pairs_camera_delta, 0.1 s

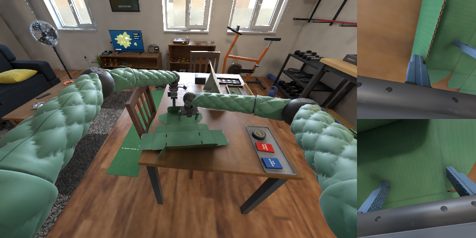R 68 -1 958, -1 58 82, 100 -4 5, 110. L -33 -103 1002, 1 86 51, 5 51 -86, 0. Base. Head 0 40. Camera 640, 0 -76 -65

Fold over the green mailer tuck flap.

R: position x=+1 y=+4 z=+5 rotation rx=+0.0 ry=+0.4 rz=+0.4 grip=+1 | L: position x=+3 y=+32 z=-9 rotation rx=-9.6 ry=+0.3 rz=-0.4 | base forward=+0 left=+0 turn_left=+0.0
